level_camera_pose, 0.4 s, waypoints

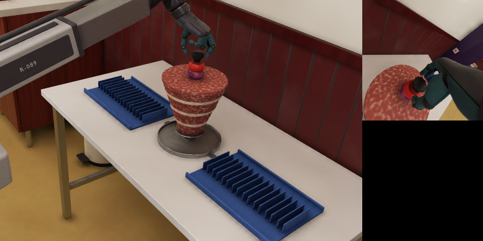R 94 535 1334, 3 100 0, 97 -2 -25, 58, tips 15 11 122, 24 84 123, 6 84 122, -8 31 78, -18 32 70. Base. Camera 886, 4 52 86, 100 -7 0
R523634584503600500597498475058t500500500i500500500m500500500r500500500l500500500 B500500500

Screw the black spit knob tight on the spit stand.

R518619579502600500598498480089t500483500i500516497m500517500
